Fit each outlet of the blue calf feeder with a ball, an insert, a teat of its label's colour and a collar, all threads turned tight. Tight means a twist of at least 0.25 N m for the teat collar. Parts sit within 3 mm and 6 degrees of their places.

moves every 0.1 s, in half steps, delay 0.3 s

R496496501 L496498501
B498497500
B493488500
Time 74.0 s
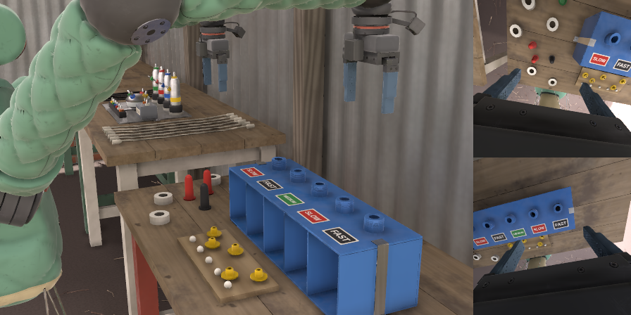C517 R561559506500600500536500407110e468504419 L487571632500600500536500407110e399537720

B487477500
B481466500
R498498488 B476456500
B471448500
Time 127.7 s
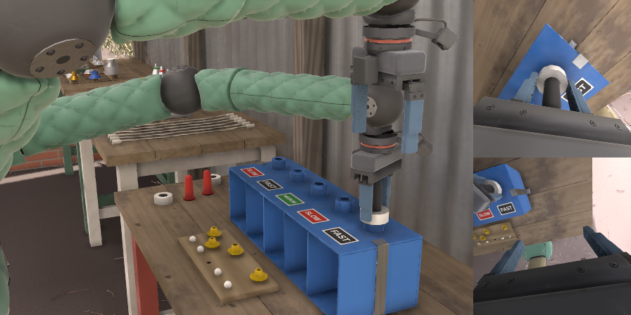C517 R553559446500600500536500407110e459504359 L566611501501600500418500442052e467562582

L496498501501614502500e509520480
L496498501500616500500
L496498501500614500500e509518482
L497498503501616502500
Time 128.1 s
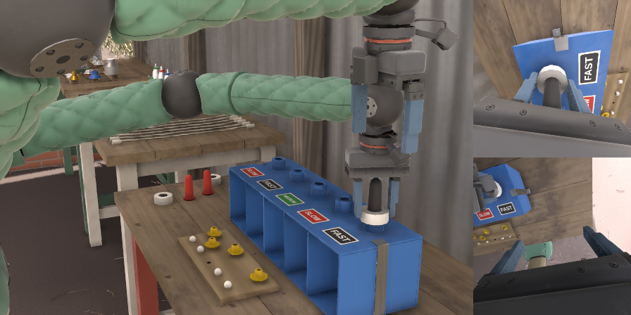C517 R553559446500600500536500407110e459504359 L566611501500600500402500522052e467564582

L496498501500616500500e507518484
L496498501500616500500
L496498501501614502500e506520482
L496498501500612500500
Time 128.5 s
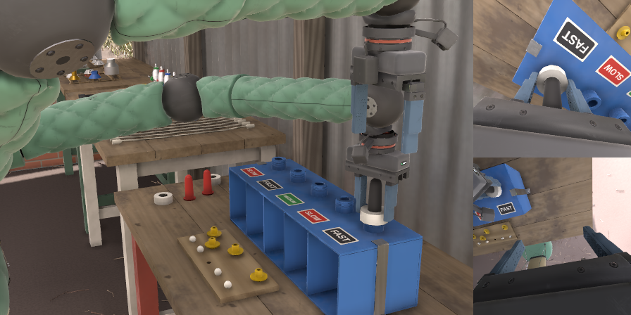C517 R553559446500600500536500407110e459504359 L566611501500600499451501587052e468566582

L496498501500602500500e508514481
L496498501500588500511
L496498501500552500500
L497498503500520500500
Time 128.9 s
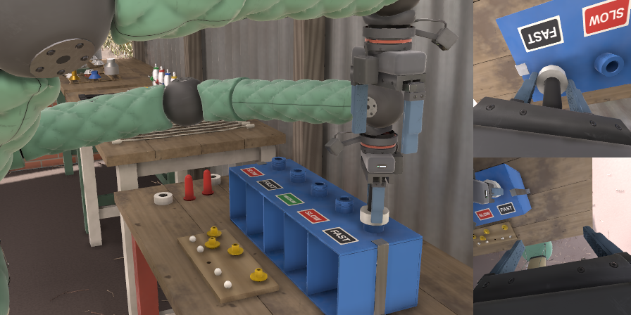C517 R553559446500600500536500407110e459504359 L566611501500600500529500596052e468568582

hold
hold
hold
hold
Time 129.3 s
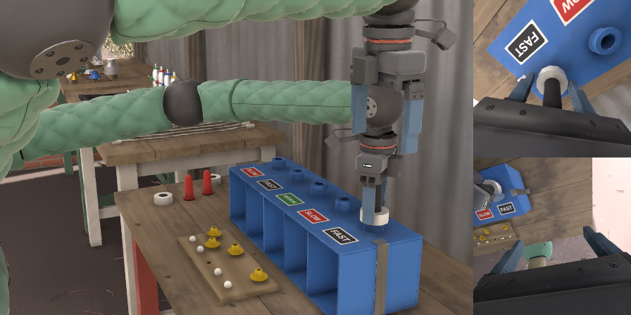C517 R553559446500600500536500407110e459504359 L566612501500600500550501586063e468569582

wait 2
L496496501500454500500e506502482
L497496500500408500500
L497496500502386499500e503502485
L497496500502386499500
L497494503500386500500e505498483
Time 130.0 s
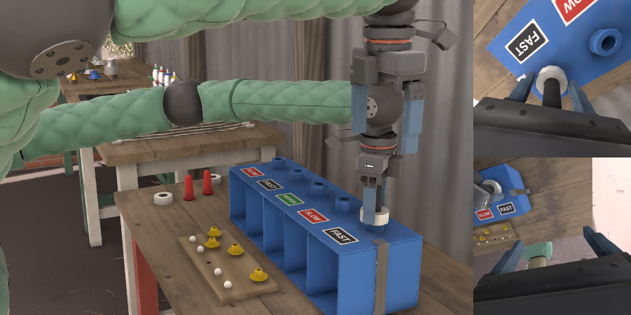C517 R553559446500600500536500407110e459504359 L566612501499600500530500595063e468568582

L497496503500386500500
L497496503500384500500e503500485
L497498500500384500500
L498496501500384500500e503498482
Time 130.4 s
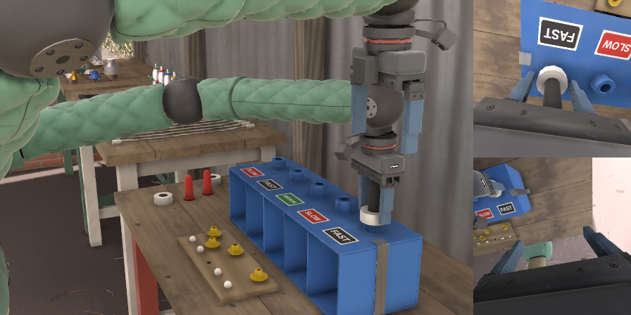C517 R553559446500600500536500407110e460503359 L566611501500600500450500587063e468566582

L497496500500384500500
L496496501500388500500e503500485
L496498501500386500500
L497496503500386500500e503498485
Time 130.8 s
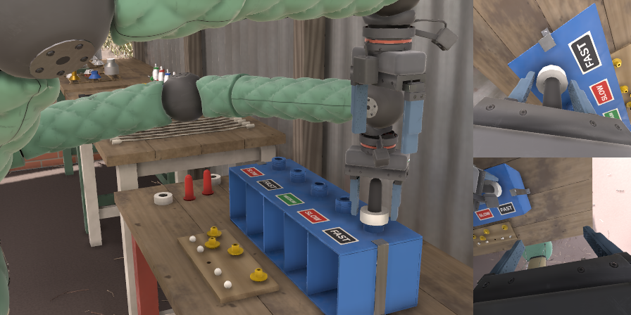C517 R553559446500600500536500407110e460504359 L566612501500600500402500521063e468564582

L498496501500386500500
L498496501500386500500e503498482
L496498501500386500500
L496496501502388499500e503494482
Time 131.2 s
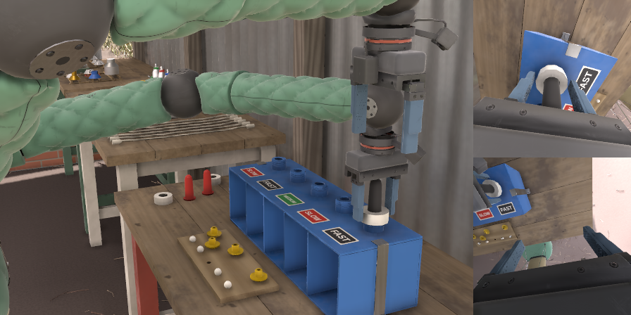C517 R553559446500600500536500407110e459504359 L566612501500600500413500450063e467563582

L497496500500386500500
L497494500500384500500e502494480
L497498503500386500500
L497496503500386500500e502496483
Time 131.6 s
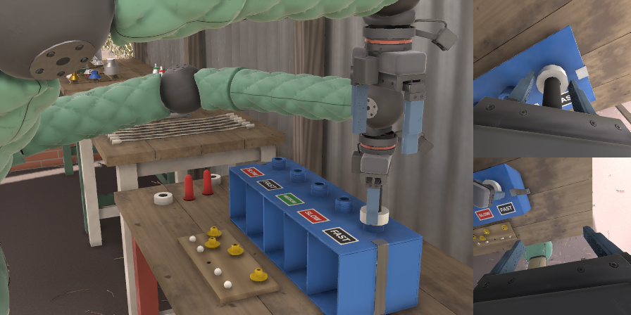C517 R553559446500600500536500407110e460503359 L566612501500600501488501401063e467559581

L498496501499384498500
L497494500500384497500e504490479
L496498501500386500500
L496496501500390500500e505494478
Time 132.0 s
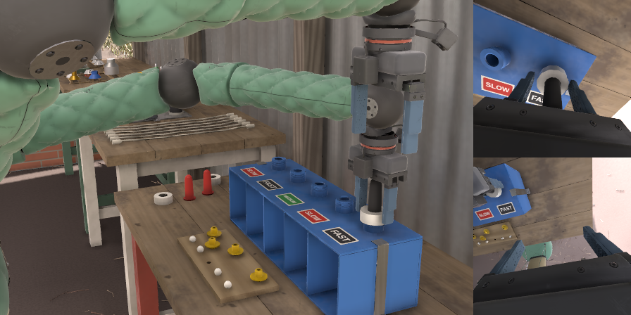C517 R553559446500600500536500407110e460504359 L566612501500600500566500425063e466556581

L497496503500402500460
L498494501500438500460
L498498501500472500460
L496498501500492500490
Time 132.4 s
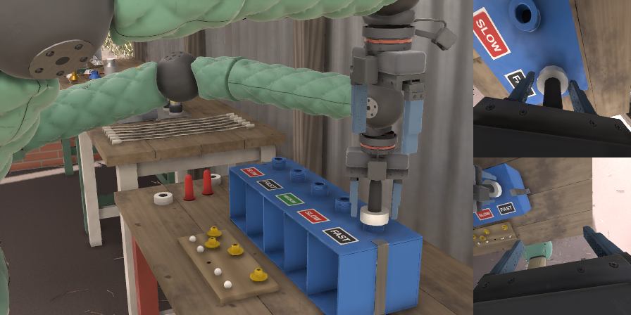C517 R553559446500600500536500407110e460503359 L566612501500600500600500496063e465551580

L496498501500498500490
L496498501500500500490
hold
hold
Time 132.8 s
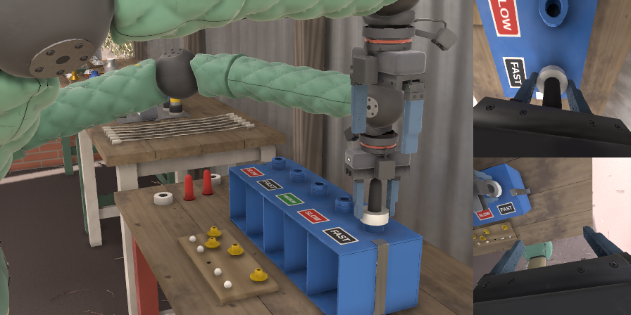C517 R553559446500600500536500407110e460503359 L566611501500600500599500517053e465551579

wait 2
L496498501500548500500e509520485
L496498501500594500500
L496498501500614500500e512534490
L496498501500616500500
L496498501500618500500e511530488
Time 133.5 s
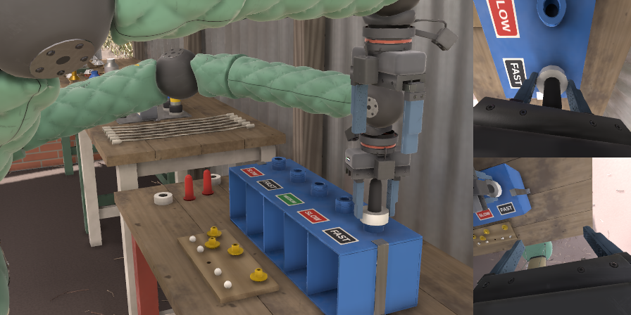C517 R553559446500600500536500407110e460504359 L566611501500600500600500495053e465553580

L496498501498616501500
L496498501500618500500e510528487
L496498501500616500500
L496498501500616500500e511530486
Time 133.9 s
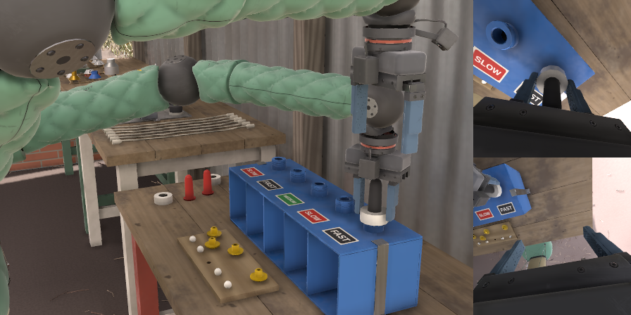C517 R553559446500600500536500407110e459503359 L566611501500600500563500423053e466556581

L496498501500616500500
L496498501501614502500e509528485
L494498502501618502500
L494498502500616500500e510526487
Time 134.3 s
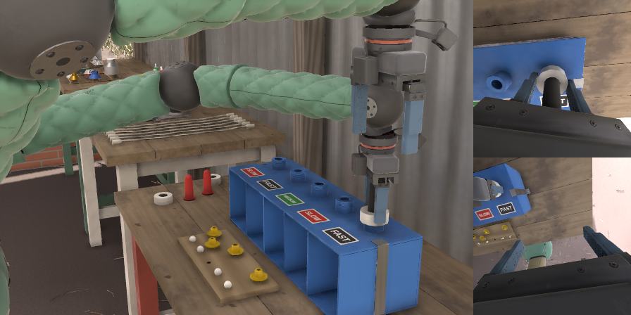C517 R553559446500600500536500407110e459504359 L566612501501600500486500401053e467560582

L494498502501614502500e507522484
L494498502501614502500
L496498501500618500500e509522482
L497498503500616500500
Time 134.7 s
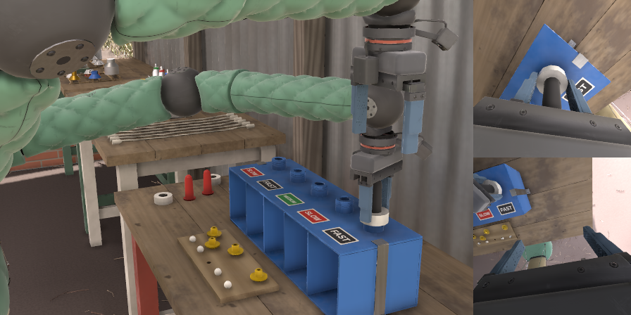C517 R553559446500600500536500407110e459504359 L566612501501600500417500444053e467563582

L497498503500614500500e509520482
L497498503500616500500
L497498503500616500500e507518484
L497498503500616500500
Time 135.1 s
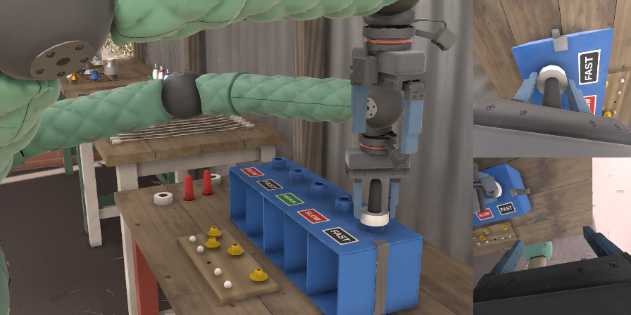C517 R553559446500600500536500407110e459504359 L566612501500600500403500523053e468565582

L497498503500614500500e507520484
L497498503500616500500
L497498503500614500500e506518485
L497498503500610500500
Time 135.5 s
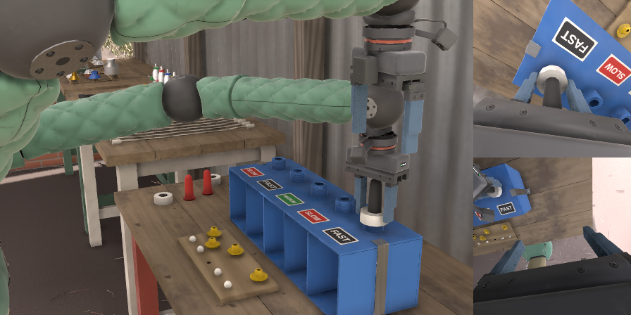C517 R553559446500600500536500407110e459504359 L566612501500600500453500588053e468567582

L497498503500602500510e508512481
L497498503500566500500
L496498501500528500500
hold
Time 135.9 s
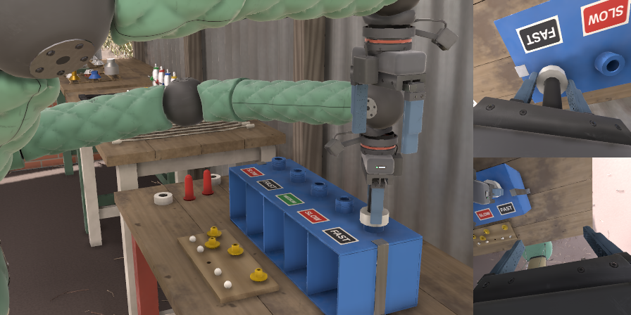C517 R553559446500600500536500407110e460504359 L566612501500600500532500595053e468569582

hold
hold
hold
hold
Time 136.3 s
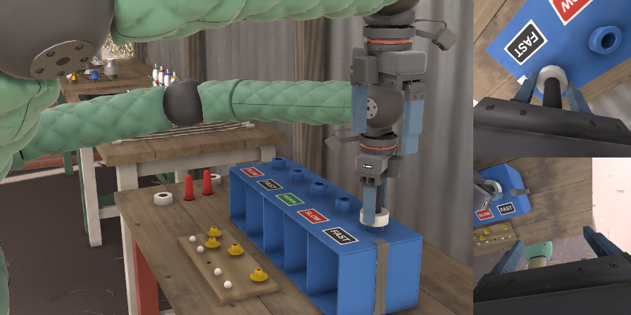C517 R553559446500600500536500407110e460504359 L566612501500600500551500586063e468569582

hold
hold
hold
L497496500
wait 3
L498496501500454500500
L498496501500408500500e503502485
L497498500502386499500
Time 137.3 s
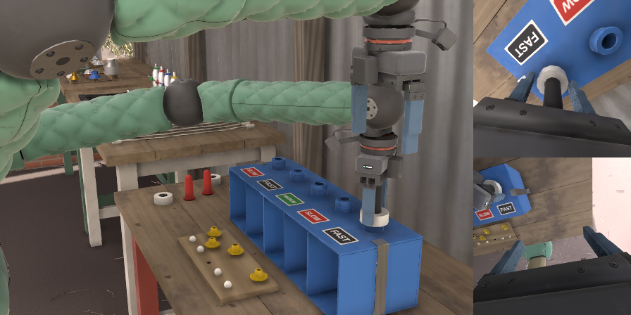C517 R553559446500600500536500407110e459504359 L566612501499600500551500586063e468569582

L496496501502386499500e505500483
L496496501500384500500
L497496503500384500500e505500483
L498498501500388500500
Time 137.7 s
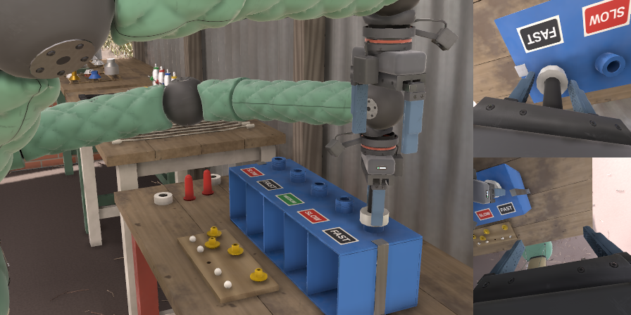C517 R553559446500600500536500407110e460504359 L566612501500600500490500600063e468568582

L498496501500388500500e503498482
L496498501500386500500
L496496501500386500500e505500483
L497496500500386500500
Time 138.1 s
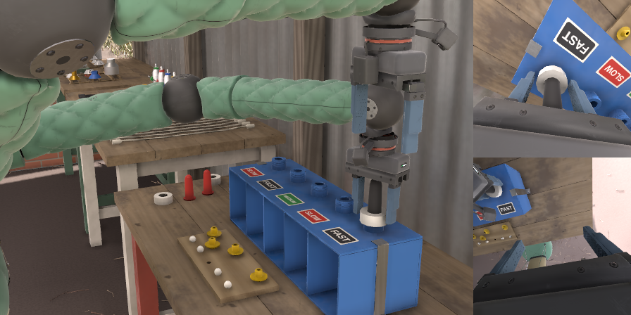C517 R553559446500600500536500407110e460504359 L566612501500600500419500559063e468566582

L498494501500386500500e503496482
L497496503500386500500
L497496503502386499500
L496498501500388500500e506500482
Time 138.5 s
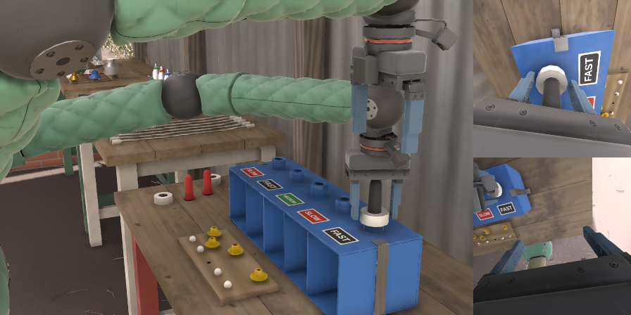C517 R553559446500600500536500407110e459504359 L566612501500600500402500480063e467563582

L497496500500386500500
L498496501500386500500e503498482
L497498500500384500500
L497496503500386500500e503496482
